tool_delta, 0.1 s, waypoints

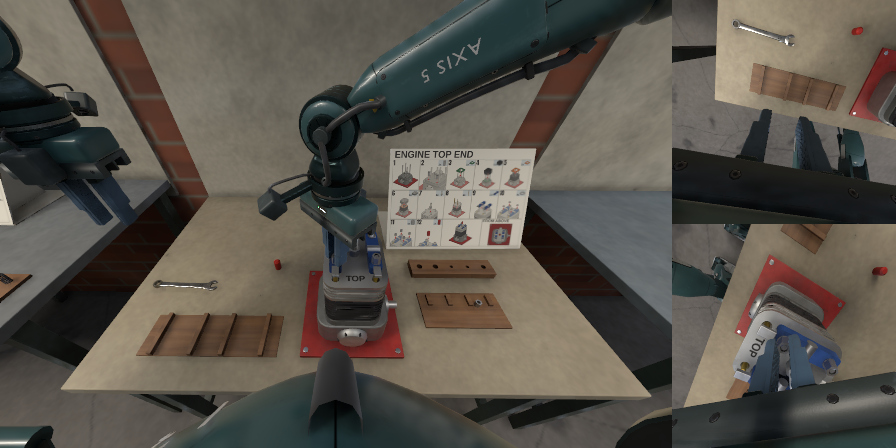R 0 283 248, 0 100 1, -67 -1 74, 13. L -332 211 261, 0 100 -1, 100 0 0, 29. Base. Head 0 41. Camera 527, 0 66 75, 100 0 0

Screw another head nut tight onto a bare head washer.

R500500500499501516487 L500501501501500502500 B500500500 E498497
